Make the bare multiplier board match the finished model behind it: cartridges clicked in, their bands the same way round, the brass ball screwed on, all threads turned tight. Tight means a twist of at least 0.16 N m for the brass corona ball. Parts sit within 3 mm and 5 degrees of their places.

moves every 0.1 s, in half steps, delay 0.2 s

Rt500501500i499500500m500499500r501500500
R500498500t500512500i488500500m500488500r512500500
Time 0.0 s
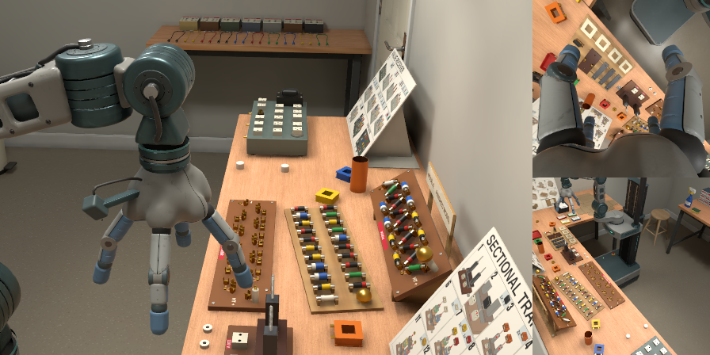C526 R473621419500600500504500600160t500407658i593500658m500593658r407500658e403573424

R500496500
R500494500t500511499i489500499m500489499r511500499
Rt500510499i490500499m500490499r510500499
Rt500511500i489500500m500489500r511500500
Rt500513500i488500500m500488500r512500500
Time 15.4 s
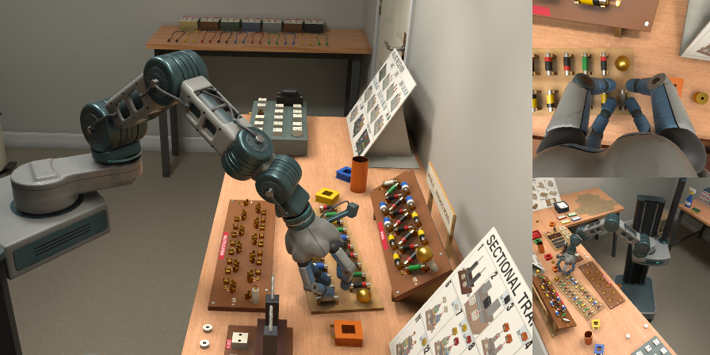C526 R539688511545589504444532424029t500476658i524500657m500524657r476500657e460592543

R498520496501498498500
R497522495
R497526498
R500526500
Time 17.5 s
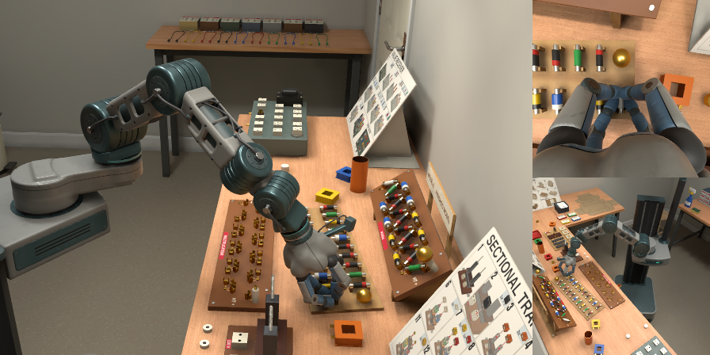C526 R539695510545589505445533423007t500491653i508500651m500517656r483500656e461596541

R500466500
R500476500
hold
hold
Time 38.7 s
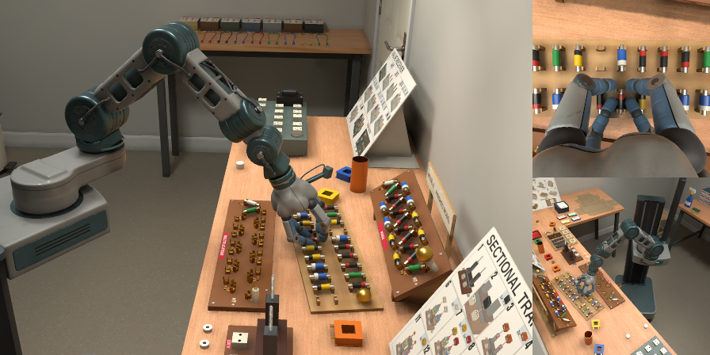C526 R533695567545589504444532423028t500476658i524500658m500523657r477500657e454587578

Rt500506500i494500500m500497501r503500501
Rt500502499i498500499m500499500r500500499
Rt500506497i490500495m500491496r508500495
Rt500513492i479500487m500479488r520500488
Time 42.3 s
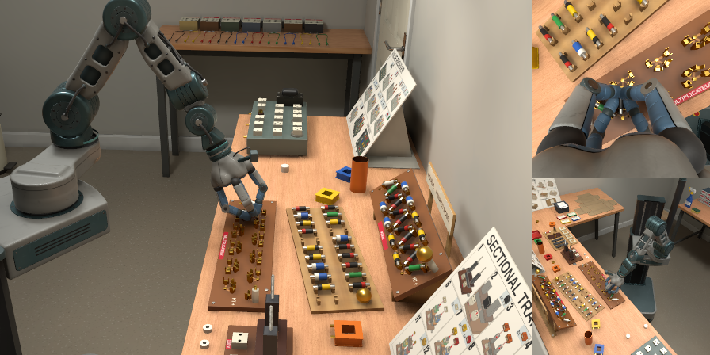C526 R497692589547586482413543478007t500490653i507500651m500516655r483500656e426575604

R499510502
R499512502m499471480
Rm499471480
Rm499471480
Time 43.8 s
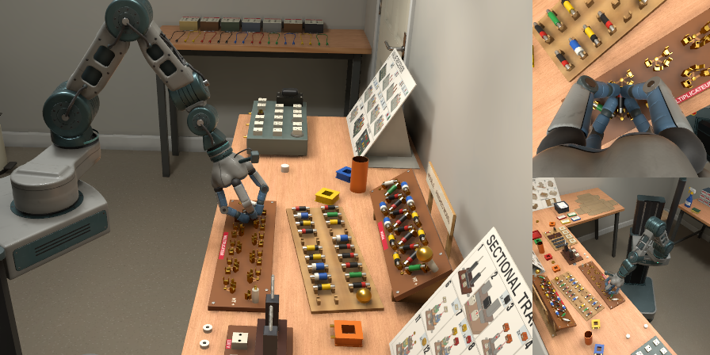C526 R497692590544588480411539477017t500485654i511500652m500521656r478500656e427575605

Rt500493503i510500504m500502501r498500501
Rt500499503i504500505m500497501r504500501
Rt500506503i496500504m500491501r510500501
Rt500509501i493500502m500490501r511500500
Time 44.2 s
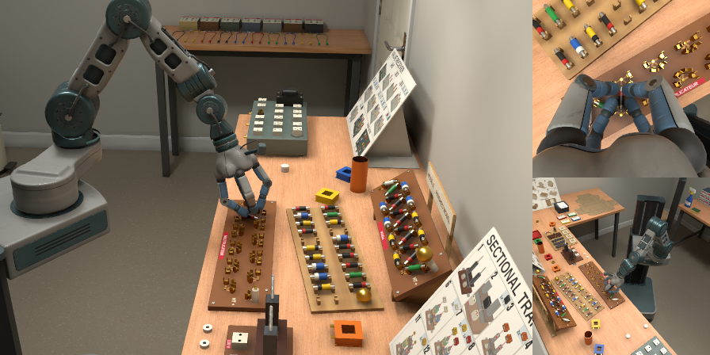C526 R497689590538589476409532474023t500481655i516500654m500522656r477500657e427575606

Rt500502499i497500499m500496499r504500498
Rt500510495i484500492m500484492r516500492
Rt500504499i495500498m500495498r505500498
Rt500512495i483500491m500483491r517500492
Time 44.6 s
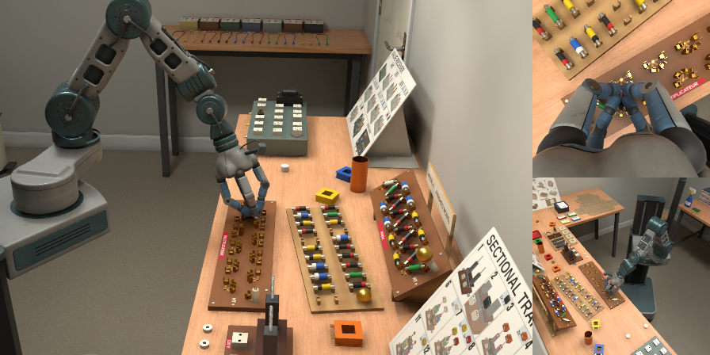C526 R497689590538589476409532474009t500487657i514500657m500514657r486500657e427575606

Rt500506498i491500496m500491496r508500496
Rt500501500i499500500m500499500r501500500
Rt500499501i501500501m500501501r498500501
Rt500501499i498500499m500499499r501500499
R500504500t500499500i501500501m500501501r498500501
R500510500t500503499i496500499m500496499r503500499
R500516500t500503499
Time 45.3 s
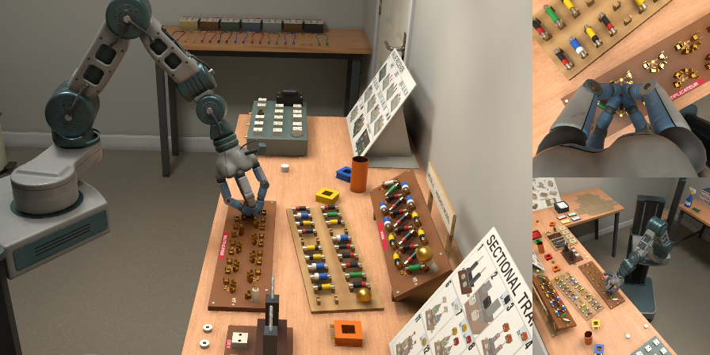C526 R497689590538589476409532474006t500488657i512500657m500513657r488500657e427575606

R500518500t500507497i491500495m500490495r509500496
R500524500t500503499i497500498m500496498r504500499
R500528500t500502499
R500526500
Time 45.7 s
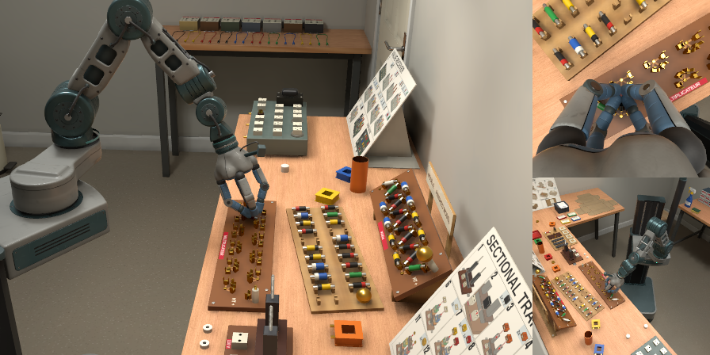C526 R497690590539589476409532474006t500489657i511500657m500513657r488500657e428576607

hold
hold
R500506500
R504484498500498503500
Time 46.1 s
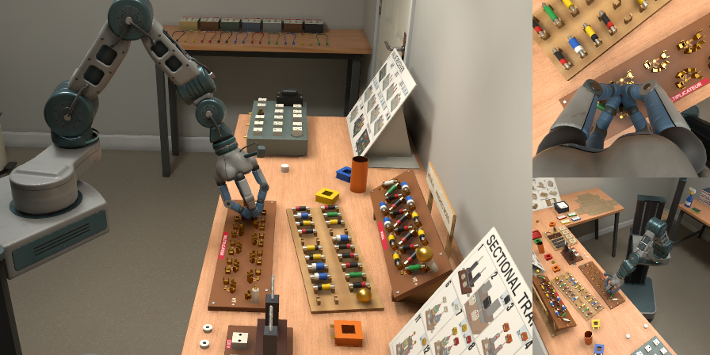C526 R497691590539589476409533474006t500488657i511500657m500514657r488500657e428576607

R527450488500486503500t500499499i501500499m500499498r500500499
R557422476503470502500t500492500i508500500m500506500r493500500
R598442460503450502500t500489501i512500501m500511501r488500501
R629478449502434501500t500490501i511500501m500510501r489500501
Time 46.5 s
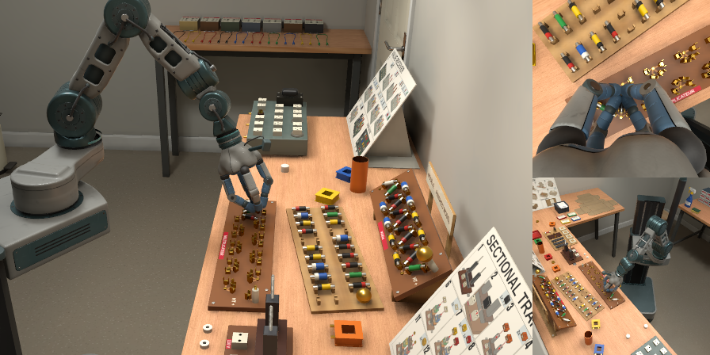C526 R501684588539590479411531467007t500487657i512500657m500513657r488500657e426574605

R632518449500432500500
R610544454501442496500e600550428
R567550474502460494500
R527544491501478496500
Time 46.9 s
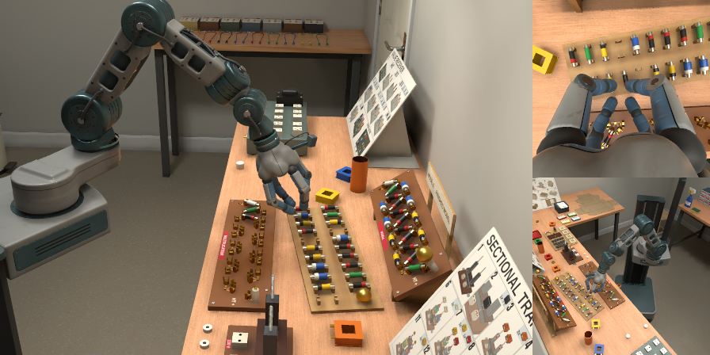C526 R526681579543590497433530432028t500477658i523500657m500523657r477500658e440576592

R506526499
R500510500500498497500
R500502497
hold
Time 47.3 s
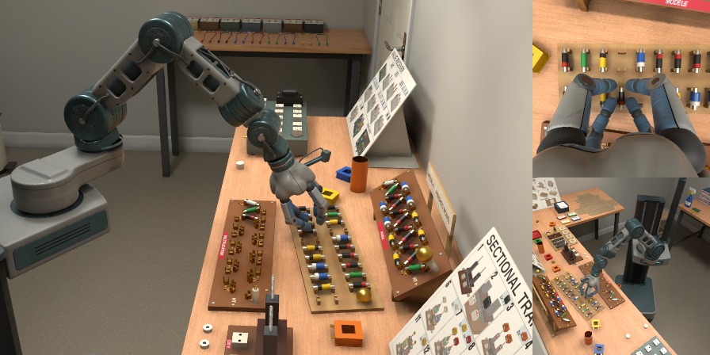C526 R532689577545589504444532423029t500476658i524500657m500524657r476500658e450583585

R503502500
R502514501
R504526501
R503530500
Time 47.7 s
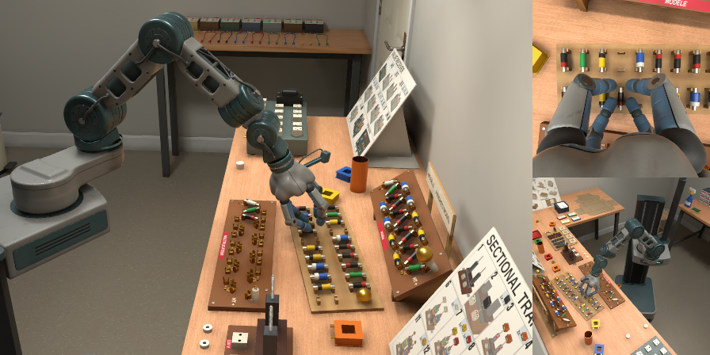C526 R532689576545589504444532423029t500476658i524500657m500524657r476500658e450583584

R500524500
R498514499
hold
hold
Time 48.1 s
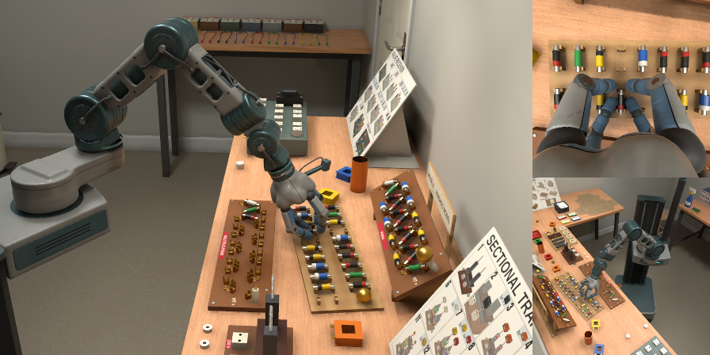C526 R533694577545589504444532423028t500476658i524500657m500523657r477500657e453586584

Rt500506500i495500500m500497501r503500501
hold
Rt500506500i495500500m500496501r504500501
Rt500505500i495500500m500501500r499500500
R499504502t500503498i496500498m500496498r504500498
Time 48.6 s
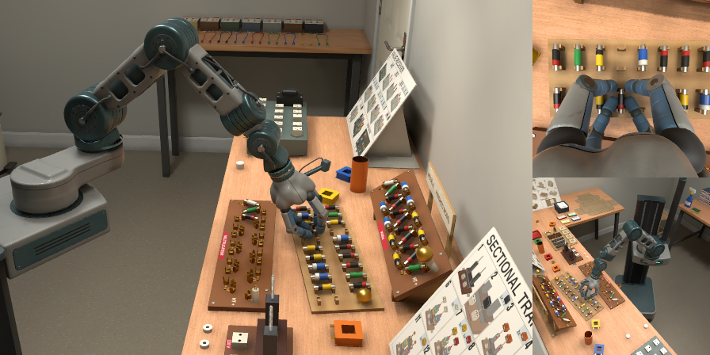C526 R533695576545589504444532423023t500479658i522500657m500521657r479500657e453586584

Rt500509494i486500492m500485492r515500492
Rt500516490i476500484m500473484r527500484
Rt500519487i471500479m500466477r534500477
Rt500515491i476500483
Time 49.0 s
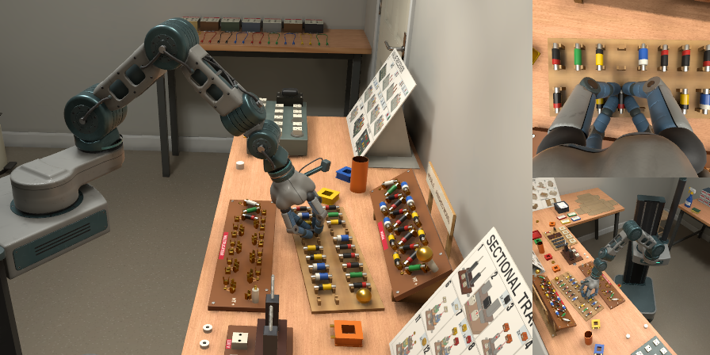C526 R533695577545589504444532423013t500486656i514500655m500519657r482500657e453586584

Rt500514491m500468478
R500498500r532500478
R500490500
R500480500
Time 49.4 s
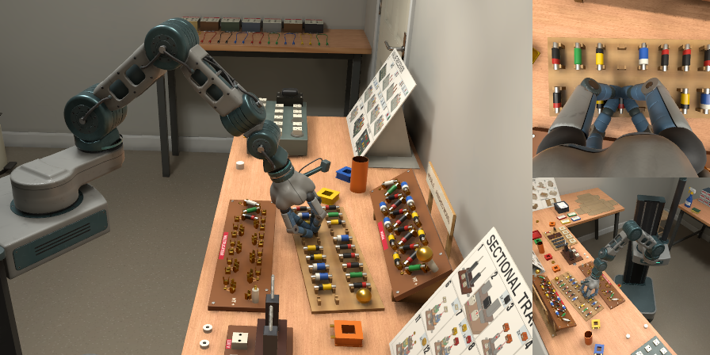C526 R533695577545589504444532423007t500491653i508500652m500517656r483500656e453586584

R500468500
R500466500
R500476500
hold
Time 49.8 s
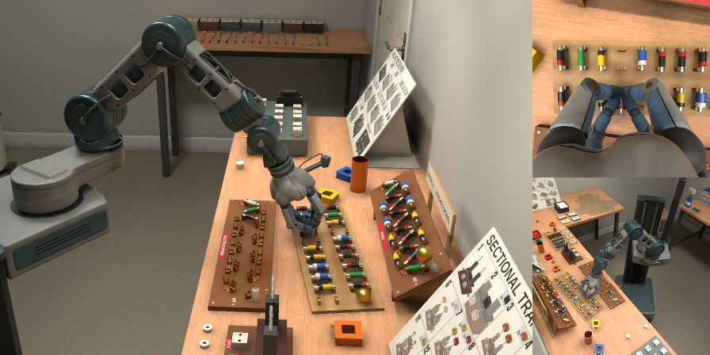C526 R533691577545589504444532423007t500491653i508500652m500517656r483500656e451584584

hold
hold
R498484499500498500500
R492466501499496502500
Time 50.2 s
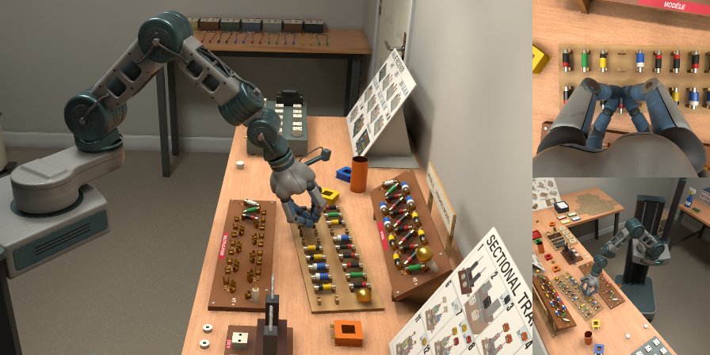C526 R533688577545589504444532423007t500491653i508500652m500517656r483500656e450582584

R458452505496488502500
R419450512493480505500
R383468519490470503500
R364498520493464499500
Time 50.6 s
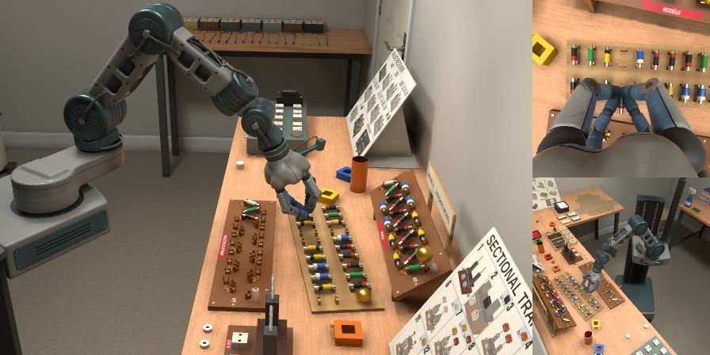C526 R527681577544590505449530419007t500491653i508500652m500517656r483500656e445578585

R378536516504464495500
R407560511515468494500
R449560506515480497500
R480544502510490497500
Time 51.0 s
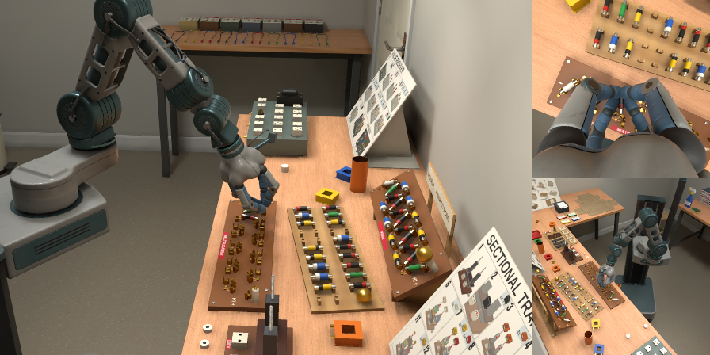C526 R501683581544589515471530409007t500491653i508500652m500517656r483500656e428570587

R494528501
R499514502500498500500
R500506500
hold
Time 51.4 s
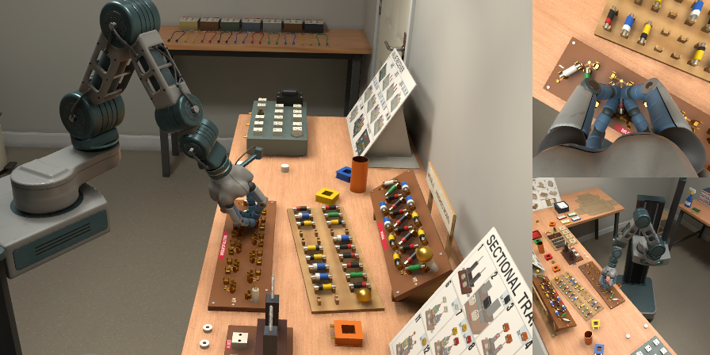C526 R497691582544587523478535409007t500491653i508500652m500517656r483500656e433573579

hold
hold
R498502499
R500506497
R500508497
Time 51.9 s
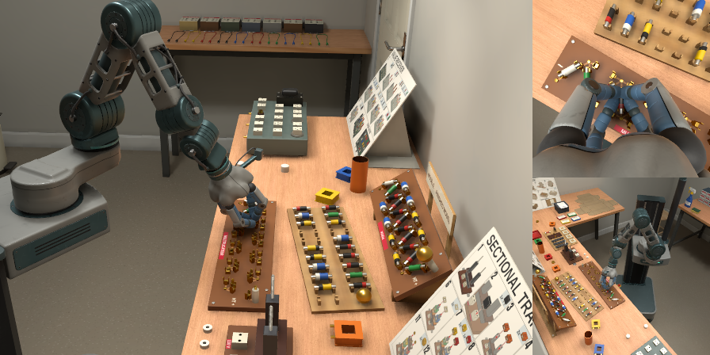C526 R497691582544587523478535409007t500491653i508500652m500517656r483500656e433574579

R498508499
R499510502e501506498
R500510500i478500484e504510498
R500510500e500506500
